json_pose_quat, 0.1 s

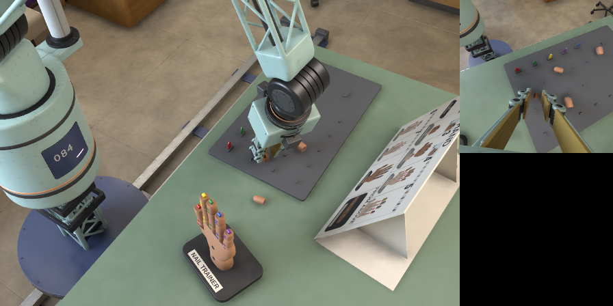R 602 237 48, -29 19 -94, 55 83 0, 30. Base. Camera 972 -414 968, -37 51 -78, 84 55 -5
{"arm": {"position": [0.602, 0.237, 0.048], "rotation": [0.171, -0.283, -0.942, -0.050], "gripper": 0.030}, "base": [0.000, 0.000, 0.000]}

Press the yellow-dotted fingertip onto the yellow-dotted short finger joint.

{"arm": {"position": [0.602, 0.238, 0.045], "rotation": [0.168, -0.284, -0.943, -0.051]}}
